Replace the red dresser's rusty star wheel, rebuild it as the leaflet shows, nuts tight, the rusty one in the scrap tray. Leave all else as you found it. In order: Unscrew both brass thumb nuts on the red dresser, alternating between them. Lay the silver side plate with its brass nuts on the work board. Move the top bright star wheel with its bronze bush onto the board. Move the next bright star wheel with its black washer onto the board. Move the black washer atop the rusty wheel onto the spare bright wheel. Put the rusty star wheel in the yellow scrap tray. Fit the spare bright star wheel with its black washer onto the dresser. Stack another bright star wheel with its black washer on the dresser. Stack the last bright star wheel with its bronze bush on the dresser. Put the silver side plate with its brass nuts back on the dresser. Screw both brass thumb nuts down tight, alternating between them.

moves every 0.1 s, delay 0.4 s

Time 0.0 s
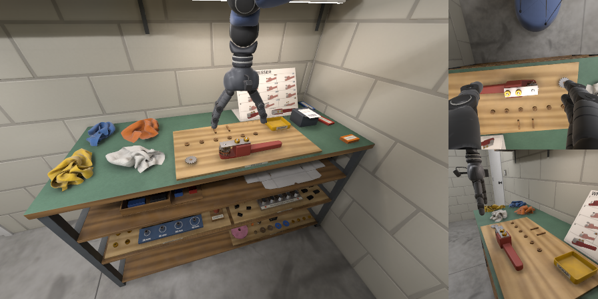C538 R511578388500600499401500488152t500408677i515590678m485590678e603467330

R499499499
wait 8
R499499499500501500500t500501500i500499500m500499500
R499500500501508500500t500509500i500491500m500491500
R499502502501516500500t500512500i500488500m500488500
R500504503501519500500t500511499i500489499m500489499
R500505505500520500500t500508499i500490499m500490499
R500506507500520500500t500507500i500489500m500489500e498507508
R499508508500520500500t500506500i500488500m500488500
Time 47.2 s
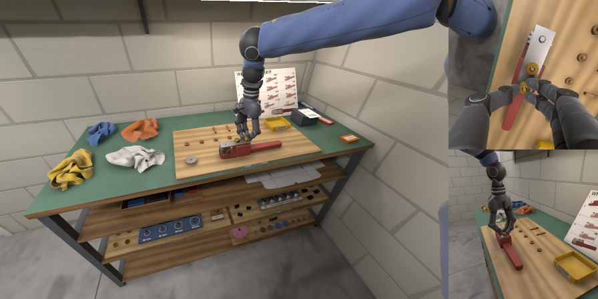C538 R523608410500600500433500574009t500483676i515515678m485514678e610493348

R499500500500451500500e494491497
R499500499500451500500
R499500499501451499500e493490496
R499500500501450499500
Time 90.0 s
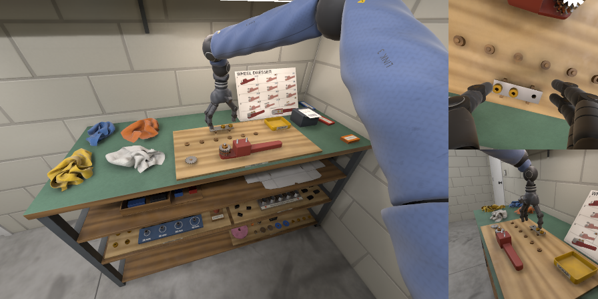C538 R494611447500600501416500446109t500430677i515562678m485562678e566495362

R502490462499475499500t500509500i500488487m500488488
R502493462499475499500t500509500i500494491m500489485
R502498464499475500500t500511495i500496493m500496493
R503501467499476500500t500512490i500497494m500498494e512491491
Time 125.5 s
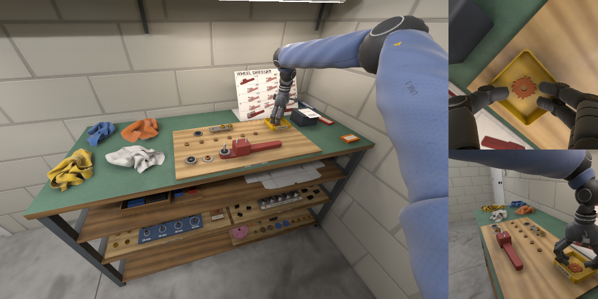C538 R576625475500600500448500414050t500464660i515535662m485536662e595518366

R498475498500498500500e485492502
R495482495500496500500
R488485491500494500500
R480490484500493499500
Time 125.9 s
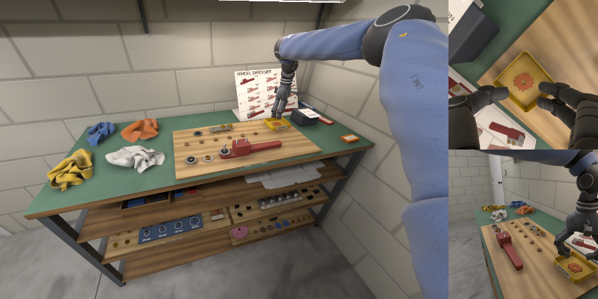C538 R576615475500600500448500414050t500464660i515535662m485536662e594513364

R471493478500492499500
R462496472499492500500
R457498469499492500500
R455498468500492500500e503491495
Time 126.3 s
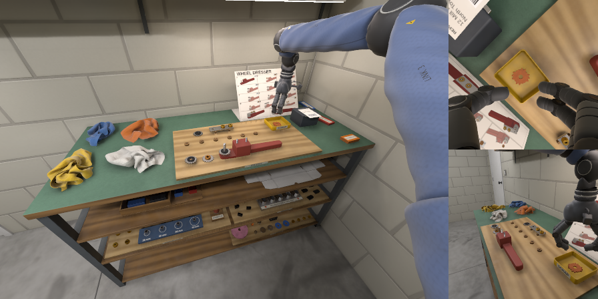C538 R571608472500600501455501410050t500464660i515535662m485536662e594506361

R455499467500492501500e502491495
R454499466499492501500
R454499467499492501500
R454499467499492500500
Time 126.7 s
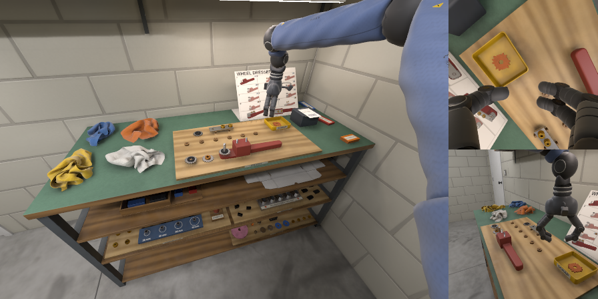C538 R554607460501600501466501406050t500464660i515535662m485536662e597500358

R455498467499493501500
R453498467499492501500e490496501
R454498467500492501500e487495502
R454498467500492500500e486496503
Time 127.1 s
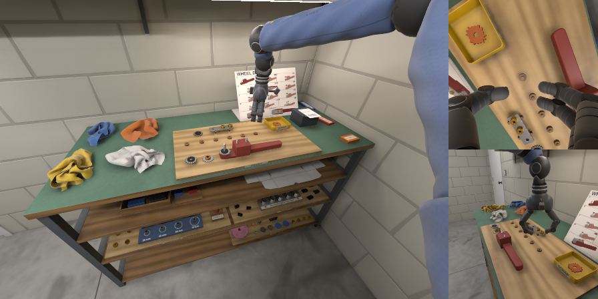C538 R538607448501600501476501403050t500464660i515536662m485536662e597497356

R455499467499492500500e485498504
R454500467499492501500e482498504
R455499467499492501500
R455498467499493500500
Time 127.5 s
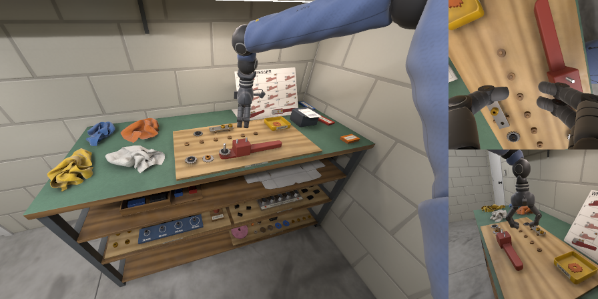C538 R518607434500600501488501401050t500464660i515536662m485536662e594494355

R455499468500493500500
R453500467500492501500
R455499467499492501500e475497504
R456498467499492500500
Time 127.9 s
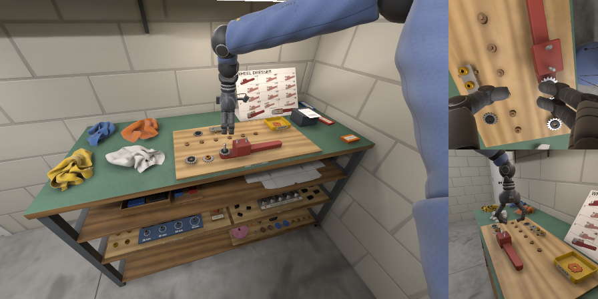C538 R499607420500600500499500400050t500464660i515536662m485536662e587491356

R457499469500492500500
R462502473500492501500
R469505477499492501500
R476510482499492500500
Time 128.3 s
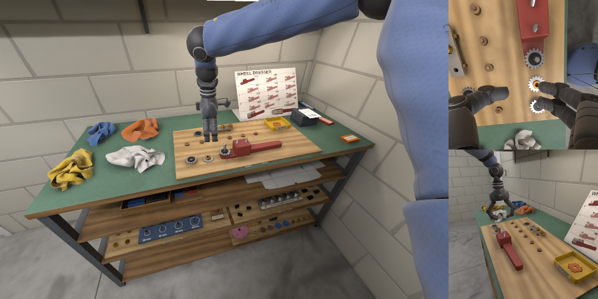C538 R480607406500600500511500401050t500464660i515536662m485536662e576490358

R481516486500493500500e483507505
R488521491500495500500
R494524495
R498521498
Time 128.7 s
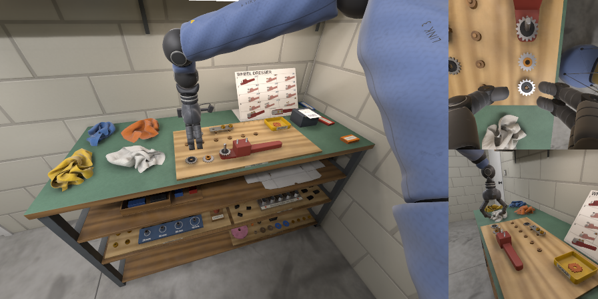C538 R466609396500600500523500403050t500464660i515536662m485536662e566489359

R499516499
R499509499
R499505498
R499502499
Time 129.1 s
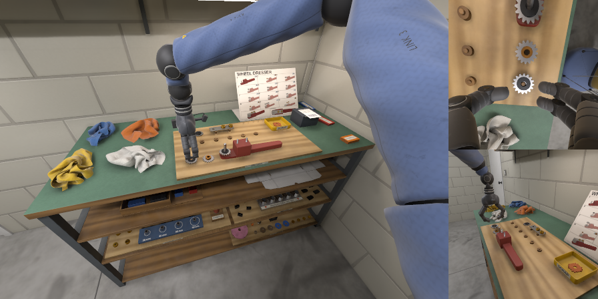C538 R461619393501600500528500404050t500464660i515536662m485536662e560494362

R499501499
hold
hold
R499499499
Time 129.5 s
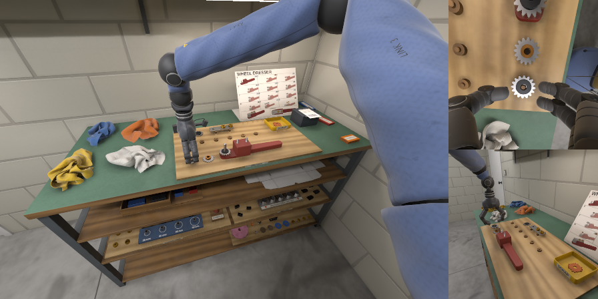C538 R461623392500600500528500404050t500464660i515536662m485536662e560496363

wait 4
R500499500
hold
hold
R499499499
hold
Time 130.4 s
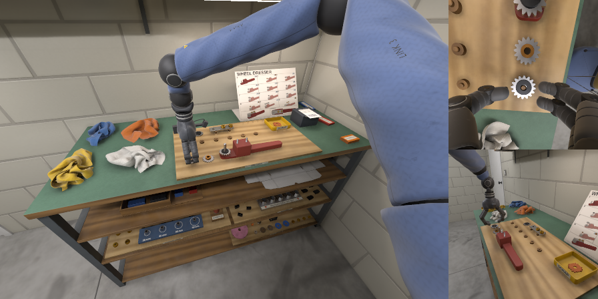C538 R461623393500600500528500404050t500464660i515536662m485536662e560497364

R499500499t500504498i500496498m500496498
R499505499t500505498i500495498m500495498
R500510499t500504499
R500511499t500504500i500495500m500495500
R500508499t500504500i500495500m500495500
R499504498t500502500i500499500m500499500
Rt500504499i500499499m500499499
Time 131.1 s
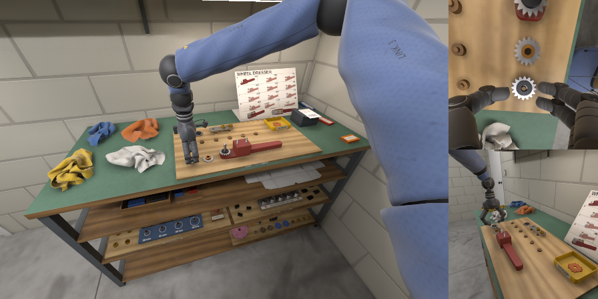C538 R461625393500600500528500404042t500467658i515532660m485532660e560498364

Rt500499500i500499500m500499500
Rt500500499i500498500m500498500
Rt500502499i500496499m500496499
Rt500504500i500495500m500495500
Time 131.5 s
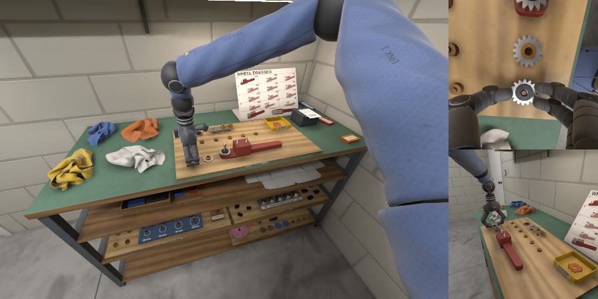C538 R461628393500600500528500404035t500471659i515528660m485528660e560500365

Rt500504501
Rt500503501i500496501m500496501
Rt500503501i500496501m500496501
Rt500503500i500495500m500495500
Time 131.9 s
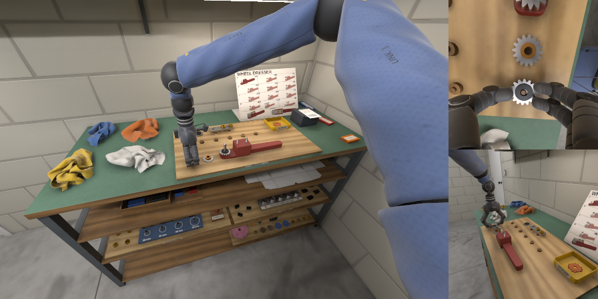C538 R461628393500600500528500404031t500472658i515526659m485526659e560500365

Rt500499500i500499500m500499500
Rt500501498m500498498
Rt500503498i500497498m500497498
Rt500505497
hold
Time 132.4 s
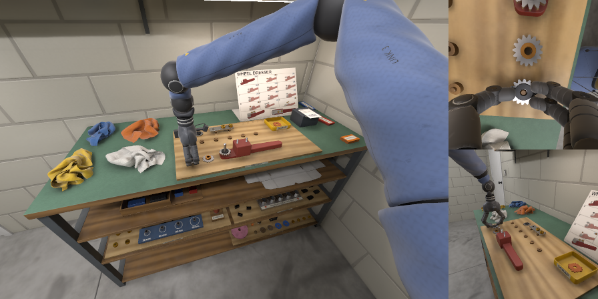C538 R461628393500600500528500404023t500476659i515521661m485521661e560500365

Rt500506498i500496498m500495498
Ri500495498
hold
hold
R499497499
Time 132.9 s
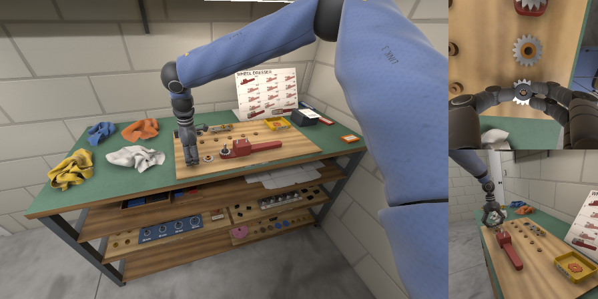C538 R461628393500600500528500404023t500475658i515521660m485521660e560500365

R498496499
R498498499
R498501498e499500500
hold
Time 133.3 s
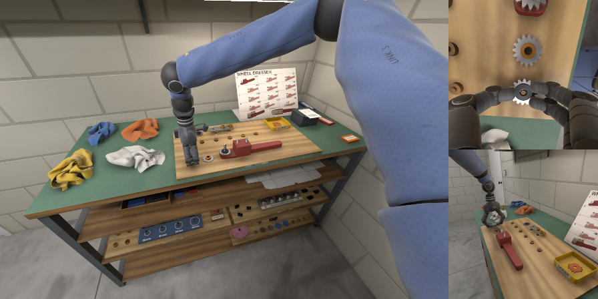C538 R461628393500600500528500404023t500475659i515521660m485521660e560500365

hold
hold
Rt500504498i500497499m500497499
Rt500501499i500499499m500499499
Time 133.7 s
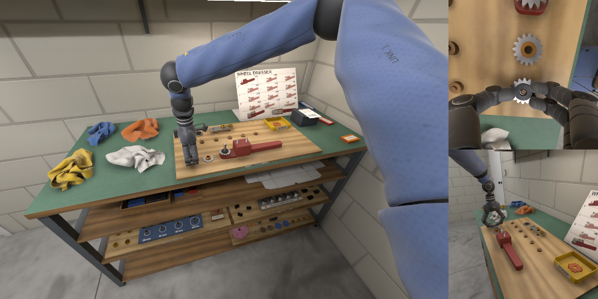C538 R461628393500600500528500404023t500475659i515521660m485521660e559499365

Rt500499500i500501500m500501500
Rt500498500i500502500m500502500
Rt500496500i500504500m500504500
Ri500505500m500505500
hold
Rm500502500
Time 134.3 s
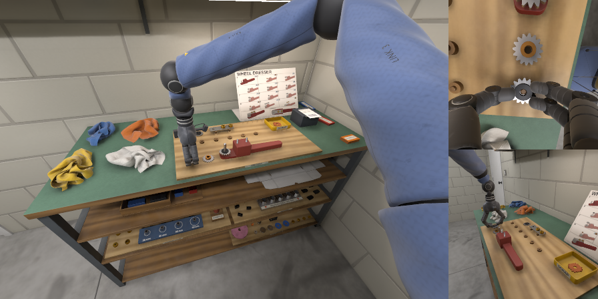C538 R461628393500600500528500404024t500475659i515521660m485522660e559499365

Rt500501500
Rt500501500
hold
hold
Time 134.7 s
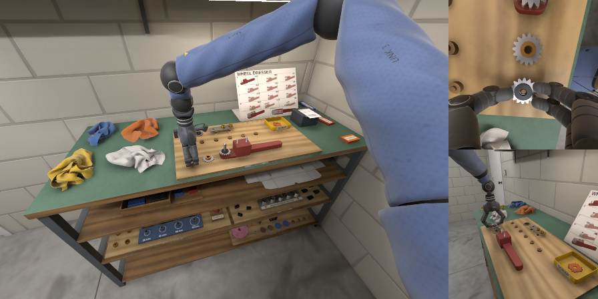C538 R461628393500600500528500404032t500472659i515526660m485527660e559499365

R499497499t500496500i500504500m500504500
R499492500t500491501i500509501m500509501
R499487500
R499485500
R499486500
R499492500
R499500499
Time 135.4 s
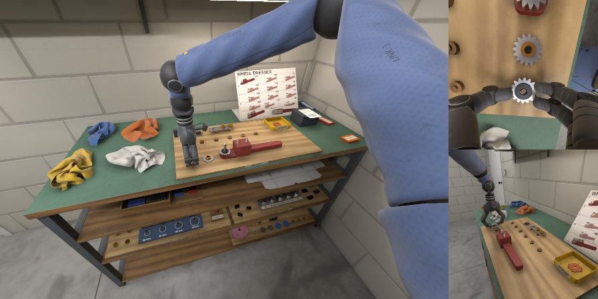C538 R461627393500600500528500404039t500469659i515530661m485530660e559498364

hold
R499501499
R499500499
hold
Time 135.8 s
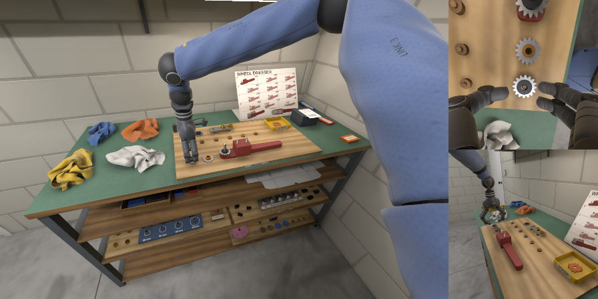C538 R461622393500600500528500404049t500463660i515535661m485535661e560496363

hold
hold
R500505499
R500512499
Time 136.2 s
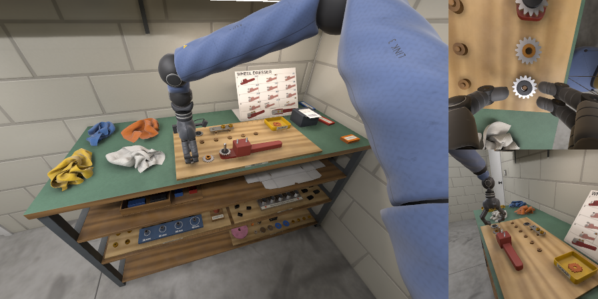C538 R461623393500600500528500404049t500463660i515535661m485535661e559497363

R499513499
R499511499
hold
R500501498
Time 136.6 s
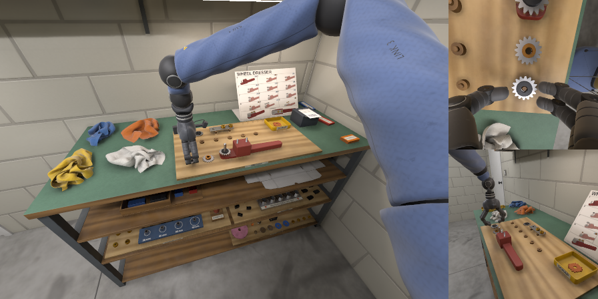C538 R461626393500600500528500404049t500463660i515535661m485535661e559498364

hold
Rt500505499i500496499m500495499
hold
Ri500496499
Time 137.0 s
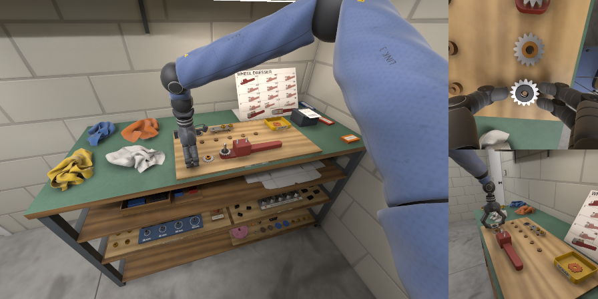C538 R461629393500600500528500404049t500463660i515535661m485535661e559500365

Rt500504499i500494499m500499499
Rt500502500
Rt500503499i500499499m500498499
Rt500505498i500497498m500496499
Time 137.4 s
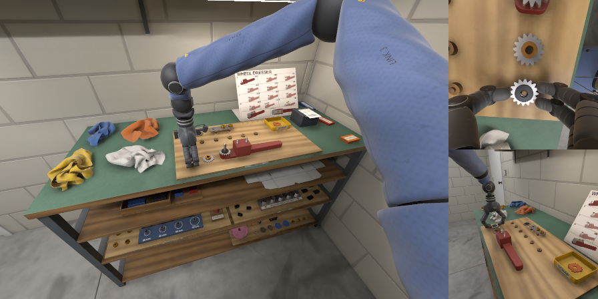C538 R461629393500600500528500404042t500467659i515531660m485532660e559500365

Rt500508497i500495498m500495499
R499499499
Rm500494498
hold
Ri500494498
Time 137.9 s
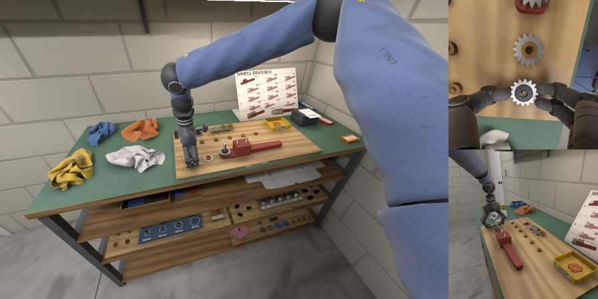C538 R461629393500600500528500404041t500468659i515531660m485532660e559500365

hold
R500496499
R502491500
R506485501
R512480502e513489494
R518476504e519486492
R525472506e524485490
R530472508500500500500e528486489
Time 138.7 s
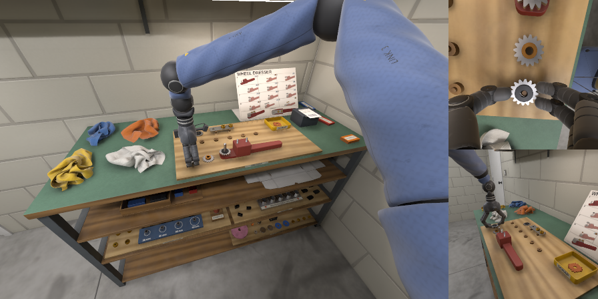C538 R462627393500600500528500404041t500468659i515531660m485532660e561498364

R535472509e531487488
R537476509e531489488
R535482509e528493490
R531489508e524497493
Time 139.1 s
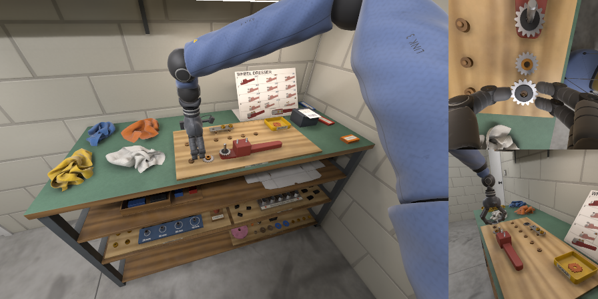C538 R469618395500600500528500404041t500468659i515531660m485532660e568493361

R529494508e522500495
R525498506e518502496
R520500504e514503497
R514501503e510504499
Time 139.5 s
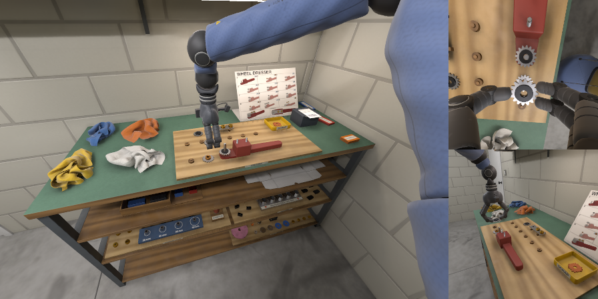C538 R484609400499600500528500404041t500468659i515531660m485532660e581488356

R508503502e506504501
R504505500
R501505499
R499503499
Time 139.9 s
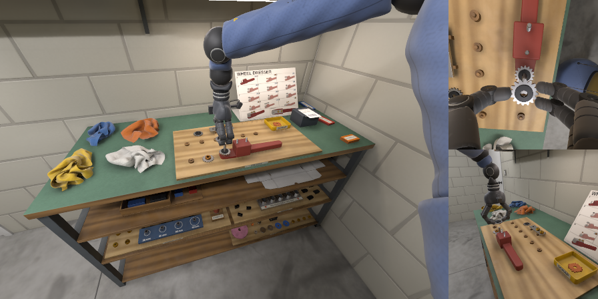C538 R496608403500600500528500404041t500468659i515531660m485532660e590488353

R499501499
hold
hold
hold
